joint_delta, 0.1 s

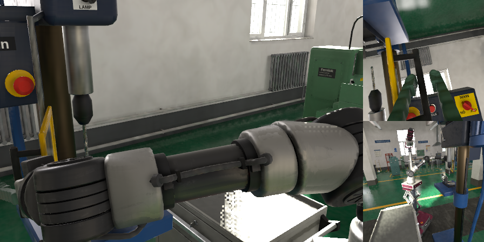R joints 123 -54 133 52 146 -62 85, 748 252 1350, 71 -62 -34, 66 75 0, 23. Torso joints 314. Camera 419 688 1612, 13 -95 -30, -99 -13 0

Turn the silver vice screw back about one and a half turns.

R466506492521497486515500
